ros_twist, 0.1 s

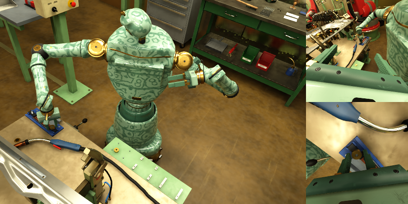R 404 -459 723, 0 -2 -100, 51 -86 2, 35. L 363 166 1129, 10 -95 -29, -91 3 -41, 110. Base. Camera 1219 66 1824, -71 3 -70, -7 99 11

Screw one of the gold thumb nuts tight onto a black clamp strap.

right_twist: {linear: {x: 0.004, y: 0.000, z: 0.000}, angular: {x: 0.00, y: 0.04, z: 1.93}}
right_gripper: {position: 0.035}
left_twist: {linear: {x: 0.000, y: 0.000, z: 0.000}, angular: {x: 0.00, y: 0.00, z: 0.00}}
left_gripper: {position: 0.110}
cmd_vel: {linear: {x: 0.000, y: 0.000}, angular: {z: 0.00}}
